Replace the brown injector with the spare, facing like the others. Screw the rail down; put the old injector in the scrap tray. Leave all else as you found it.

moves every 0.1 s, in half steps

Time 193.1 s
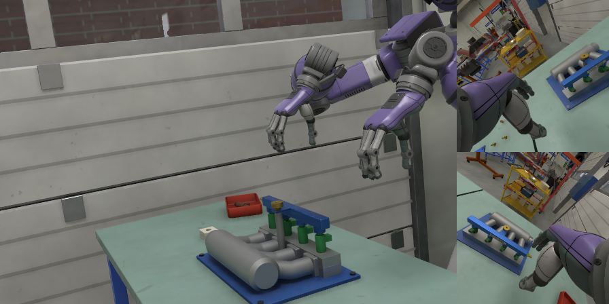C508 R535548562500600499408500462073t515503624i521591625m504591626r487591622e559528643 L566552485500600500592500538073t515497624i521409626m504410625r487408622e647547474

hold
hold
hold
hold
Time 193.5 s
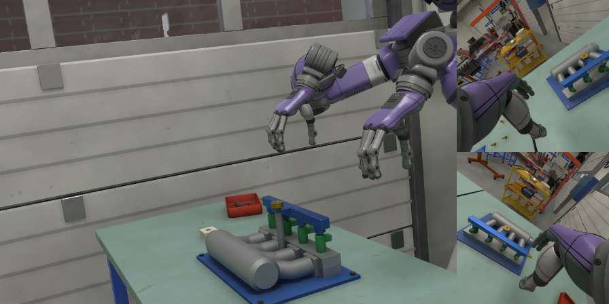C508 R535548562500600499408500461073t515503624i521591625m504591626r487591622e559528643 L566552485500600500592500538073t515497624i521409626m504410625r487408622e647547474

hold
hold
hold
hold
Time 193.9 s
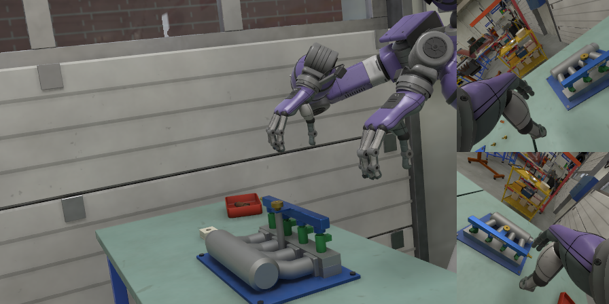C508 R535548562500600499408500461073t515503624i521591625m504591626r487591622e559528643 L566552485500600500592500538073t515497624i521409626m504410625r487408622e647547474

done
